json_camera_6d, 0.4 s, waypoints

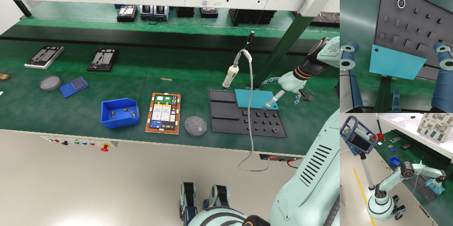R 502 -73 673, -5 50 86, -95 -29 11, 142, tips 0 -91 141, 78 45 142, -78 45 142. Base. Head 5 58. Camera 636, 0 -53 -85
{"arm": {"position": [0.502, -0.073, 0.673], "rotation": [-0.305, 0.813, -0.496, -0.951, -0.290, 0.109], "gripper": 0.142, "thumb": [0.000, -0.091, 0.141], "index": [0.078, 0.045, 0.142], "middle": [-0.078, 0.045, 0.142]}, "base": [0.000, 0.000, 0.000], "head": [0.086, 1.012]}

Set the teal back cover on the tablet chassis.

{"arm": {"position": [0.511, -0.102, 0.737], "rotation": [-0.091, 0.847, -0.523, -0.996, -0.080, 0.043], "gripper": 0.142, "thumb": [0.000, -0.091, 0.141], "index": [0.079, 0.045, 0.141], "middle": [-0.078, 0.045, 0.141]}, "base": [0.000, 0.000, 0.000], "head": [0.086, 1.012]}
